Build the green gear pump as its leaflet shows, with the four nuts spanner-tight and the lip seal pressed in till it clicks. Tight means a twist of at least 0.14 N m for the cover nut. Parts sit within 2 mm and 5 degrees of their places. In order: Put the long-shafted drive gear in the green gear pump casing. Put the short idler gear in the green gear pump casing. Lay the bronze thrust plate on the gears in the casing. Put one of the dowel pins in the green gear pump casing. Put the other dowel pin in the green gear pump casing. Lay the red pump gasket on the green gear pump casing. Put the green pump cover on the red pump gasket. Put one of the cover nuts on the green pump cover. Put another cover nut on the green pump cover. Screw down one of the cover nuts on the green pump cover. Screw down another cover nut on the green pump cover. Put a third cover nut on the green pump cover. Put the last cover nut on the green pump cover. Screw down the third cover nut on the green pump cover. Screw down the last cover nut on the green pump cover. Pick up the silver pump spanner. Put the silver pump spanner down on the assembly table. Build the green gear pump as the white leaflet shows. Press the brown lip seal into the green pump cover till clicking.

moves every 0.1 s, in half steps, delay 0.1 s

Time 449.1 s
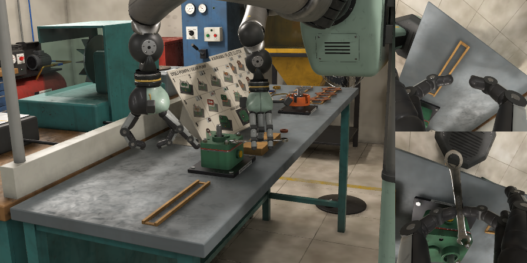C514 R544603619500599487497487401007t500485630i523578645m500509631r477578645e554505696 L473583534500600500400500493024t500522629i523398629m500480630r477399631e501487472

R493500501
R496500501
R498498501
R498498501
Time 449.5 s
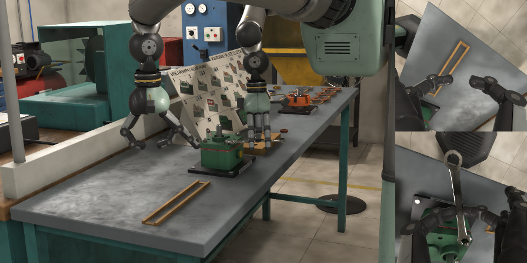C514 R542603618500599487498487401007t500485630i523578645m500509631r477578645e553505695 L473583534500600500400500493024t500522629i523398629m500480630r477399631e501487472

R503498500
hold
hold
hold
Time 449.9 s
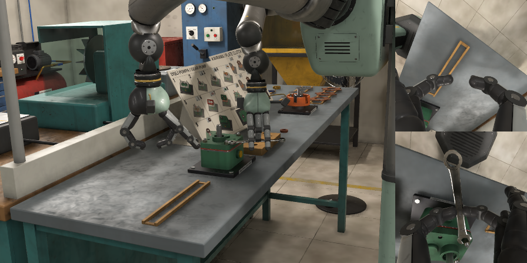C514 R542603618500599487498487401007t500485630i523578645m500509631r477578645e553505695 L473583534500600500400500493024t500522629i523398629m500480630r477399631e501487472

hold
hold
hold
R503498497
R503498495500502503500
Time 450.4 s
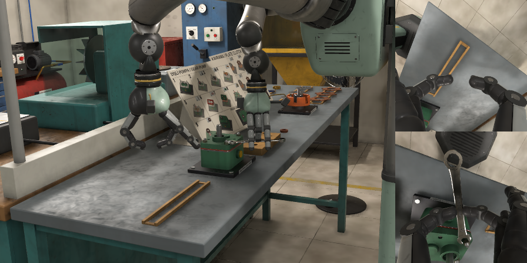C514 R542603618500599487498487401007t500485630i523578645m500509631r477578645e553505695 L473583534500600500400500493024t500522629i523398629m500480630r477399631e501487472

R503498495500504503500
R503498495500506500500
R504500492500508500500
R501500489500512500500
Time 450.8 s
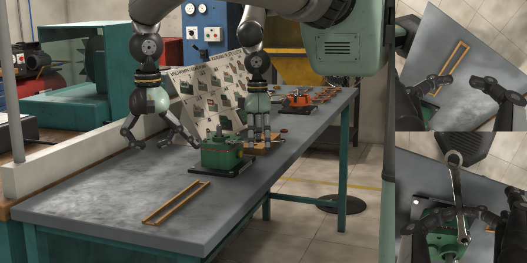C514 R543603617499599487495487401007t500485630i523578645m500509631r477578645e552506695 L473583534500600500400500493024t500522629i523398629m500480630r477399631e501487472

R501498489500512500500
R500498490498514501500
R501498492498512501500
R501498494500510500500
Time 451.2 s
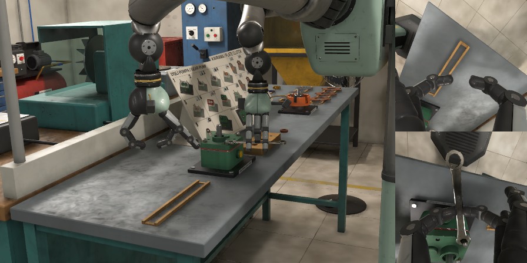C514 R542603615498599487486487402007t500484630i523578645m500509631r477578645e551507693 L473583534500600500400500493024t500522629i523398629m500480630r477399631e501487472

R500498497
hold
R501500502
R500500503
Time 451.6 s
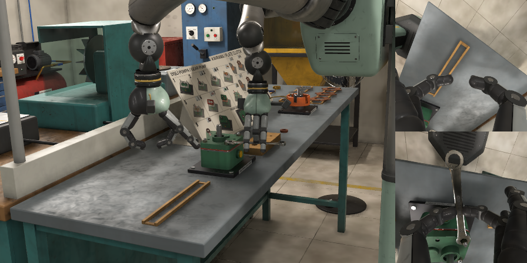C514 R542603614497599487481487403007t500484630i523578645m500509631r477578645e550507692 L473583534500600500400500493024t500522629i523398629m500480630r477399631e501487472

hold
R500498503
R498498501t500506496m500492495
R497498500
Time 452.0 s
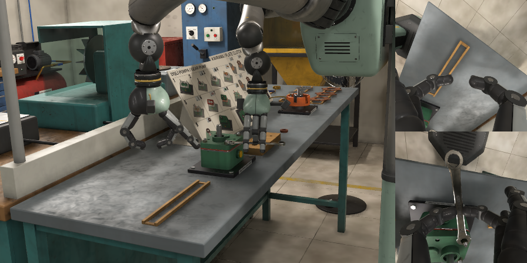C514 R541603614497599487481487403007t500484630i523578645m500509631r477578645e550507692 L473583534500600500400500493024t500522629i523398629m500480630r477399631e501487472

R496498501
R496498501
R496498501
R497500503
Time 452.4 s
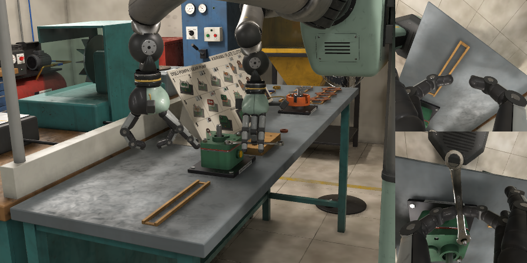C514 R540603614497599487481487403007t500485629i523578645m500509631r477578645e550507692 L473583534500600500400500493024t500522629i523398629m500480630r477399631e501487472

hold
R501498502
hold
hold
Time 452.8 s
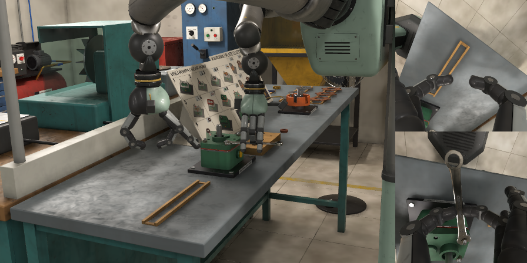C514 R539603614497599487481487403007t500485629i523578645m500509631r477578645e550507692 L473583534500600500400500493024t500522629i523398629m500480630r477399631e501487472

R502498499507506499500
R501498494514510499500
R500500490512512498500e467486457
R500500490506512498500e479482474
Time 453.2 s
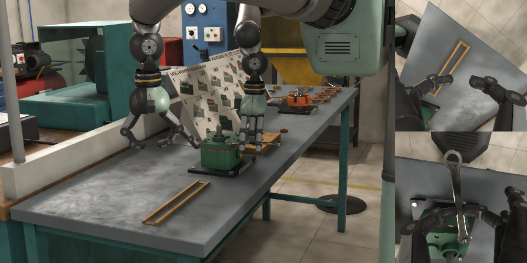C514 R539603614497600493478492403007t500485629i523578645m500509631r477578645e546506687 L473583535500600500400500493024t500522629i523398629m500480630r477399631e501487472

R501498492502514499500e486482480
R501498492500514500500e489484486
R501498492498514501500
R500498490498512501500
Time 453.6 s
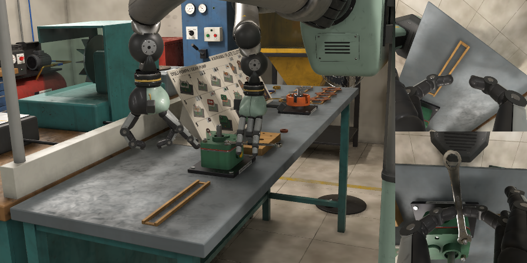C514 R539604611498600495467495406007t500484629i523578645m500509631r477578645e543502682 L473583534500600500400500493024t500522629i523398629m500480630r477399631e501487472

R499498493500508500500
hold
hold
hold
